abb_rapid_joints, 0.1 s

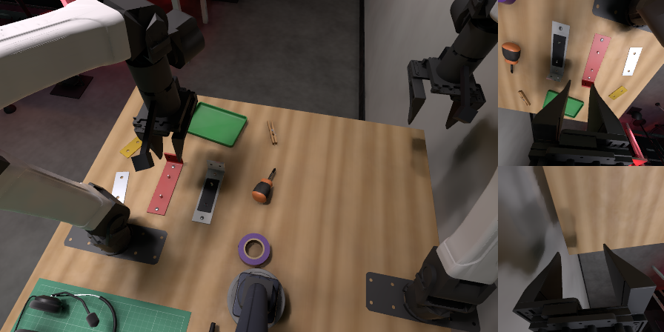R joints 1 25 75 80 90 -1, 397 -295 917, 0 0 -100, -4 100 0, 75. L joints 25 -15 116 78 88 27, 203 208 925, 0 -3 -100, -3 100 -3, 35. Camera -70 4 1396, 51 9 -86, 19 -98 1
T_ROB_R: MoveAbsJ [1.0,24.7,75.2,80.3,90.2,-1.3], vmax, fine, tool0;
T_ROB_R: g_MoveTo 75.0;
T_ROB_L: MoveAbsJ [24.7,-14.7,116.4,77.6,88.5,26.6], vmax, fine, tool0;
T_ROB_L: g_MoveTo 35.0;

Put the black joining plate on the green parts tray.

T_ROB_L: MoveAbsJ [33.9,-12.1,119.0,72.7,88.9,36.1], vmax, fine, tool0;
